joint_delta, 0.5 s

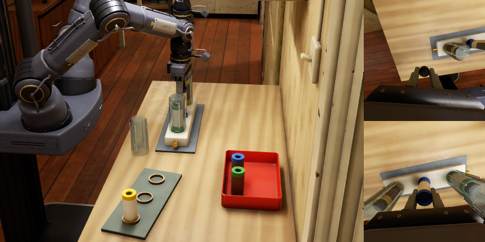R joints -14 51 26 83 -41 67 -119, 480 23 128, -1 0 -100, -10 -99 0, 33. L joints -9 20 -8 95 -19 67 -5, 458 247 211, 0 0 -100, -26 -97 0, 26. Torso joints 482. Base. Camera 700 -1549 839, -12 88 -46, 99 13 -1

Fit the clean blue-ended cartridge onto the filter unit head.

R505520488513485466508467 L500502500497501501499474 B500500500
